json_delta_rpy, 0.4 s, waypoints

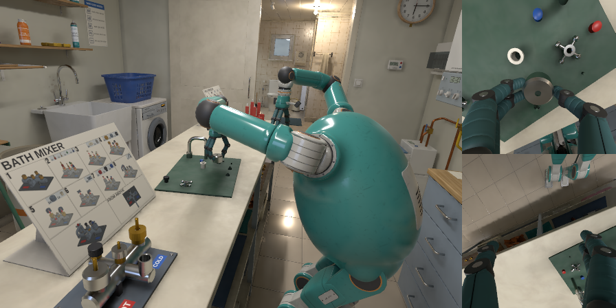R 345 -239 201, 0 -1 -100, 4 100 -1, 126, tips 0 -75 146, 12 74 147, -12 74 147. L 543 -18 75, 0 2 -100, -32 -95 -1, 41, tips 0 29 145, 12 -29 147, -12 -29 147. Base. Camera -151 974 501, 50 -80 -33, -84 -54 5

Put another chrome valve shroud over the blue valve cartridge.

{"right": {"position": {"x": -0.1, "y": 0.0, "z": 0.1}}, "left": {"position": {"x": -50.0, "y": 144.1, "z": 38.9}, "rotation": {"roll": 0.0, "pitch": 0.4, "yaw": 17.2}, "grip": 0.20, "thumb": {"thumb_x": 0.0, "thumb_y": -16.4, "thumb_z": -4.4}, "index": {"index_x": 0.0, "index_y": 12.5, "index_z": -2.8}, "middle": {"middle_x": 0.0, "middle_y": 12.1, "middle_z": -3.0}}, "base": {"forward": 0.0, "left": -0.1, "turn_left": 0.0}}
